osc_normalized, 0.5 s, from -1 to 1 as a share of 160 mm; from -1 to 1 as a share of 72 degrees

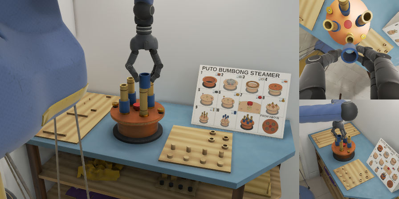R 615 -110 301, 0 -1 -100, 65 -76 0, 38, tips 0 -31 176, 15 29 178, -15 30 178. Base. Camera -397 -613 696, 83 39 -40, 43 -90 0

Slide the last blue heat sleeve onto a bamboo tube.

[0.132, 0.112, -0.049, -0.002, -0.004, 0.000, 0.69, 0.000, -0.010, 0.002, 0.000, 0.011, 0.002, 0.000, 0.012, 0.006, 0.000, 0.000, 0.000]
